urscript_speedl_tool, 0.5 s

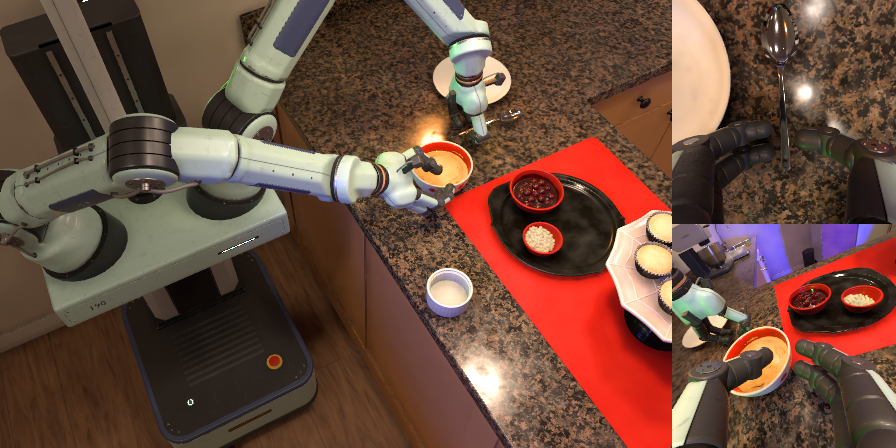R 169 1032 843, 73 55 41, 24 35 -90, 26, tips 0 -26 176, 15 23 178, -15 23 178. L 274 1132 1081, 13 99 5, 33 0 -94, 24, tips 0 24 158, 15 -22 160, -15 -22 160. Camera 2047, -4 81 58, 100 4 0

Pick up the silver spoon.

speedl(in_tool([0.000, 0.000, 0.000, 0.00, 0.00, 0.00]), a=5) # right
rq_move(211) # right
set_thumb([0.000, 0.000, 0.000]) # right
set_index([0.000, 0.000, 0.000]) # right
set_middle([0.000, 0.000, 0.000]) # right
speedl(in_tool([0.000, -0.001, 0.006, 0.00, 0.00, 0.00]), a=5) # left
rq_move(215) # left
set_thumb([0.000, 0.000, 0.000]) # left
set_index([0.000, 0.000, 0.000]) # left
set_middle([0.000, 0.000, 0.000]) # left
